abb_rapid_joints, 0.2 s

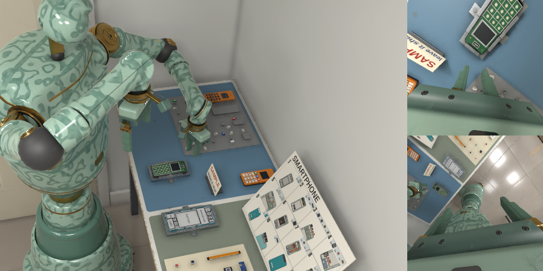R joints 138 36 -95 108 -92 123 -149, 348 -138 510, 0 0 -100, 0 -100 0, 110. L joints 44 55 -64 109 92 -99 -41, 385 273 64, -3 -4 -100, -86 50 1, 29. Torso joints 391. Base. Camera 761 -1052 1465, -18 70 -69, 95 31 7
T_ROB_R: MoveAbsJ [138.1,36.0,-94.8,107.8,-92.5,122.9,-149.1], vmax, fine, tool0;
T_ROB_R: g_MoveTo 110.0;
T_ROB_L: MoveAbsJ [44.0,54.7,-63.6,108.6,92.2,-98.6,-41.2], vmax, fine, tool0;
T_ROB_L: g_MoveTo 29.2;
Set_torso [391.4];
Set_base [0.0,0.0,0.0];

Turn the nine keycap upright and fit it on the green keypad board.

T_ROB_L: MoveAbsJ [44.0,57.4,-60.2,100.3,95.1,-93.6,-36.1], vmax, fine, tool0;
Set_base [0.1,0.3,0.0];
